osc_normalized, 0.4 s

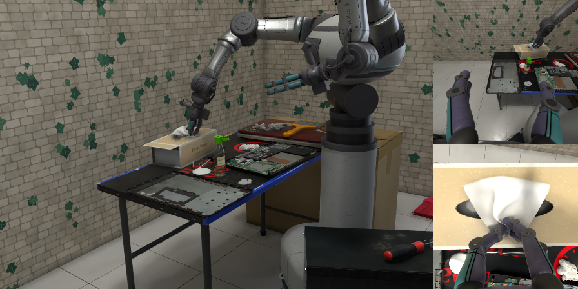R 432 -255 86, 26 -23 -94, -56 -83 5, 0, tips 0 -2 95, 8 2 99, -8 9 93. L 252 232 298, 67 -64 -38, -72 -69 -9, 83, tips 0 50 96, 8 -49 97, -8 -49 97. Camera 496 1155 448, -10 -96 -28, -99 11 -4

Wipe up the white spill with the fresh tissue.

[0.000, 0.000, 0.000, 0.000, 0.000, 0.000, 1.00, 0.000, 0.000, 0.000, 0.000, 0.000, 0.000, 0.000, 0.000, 0.000, 0.000, 0.000, 0.000, 0.000, 0.000, 0.000, -1.00, 0.000, 0.000, 0.000, 0.000, 0.000, 0.000, 0.000, 0.000, 0.000]
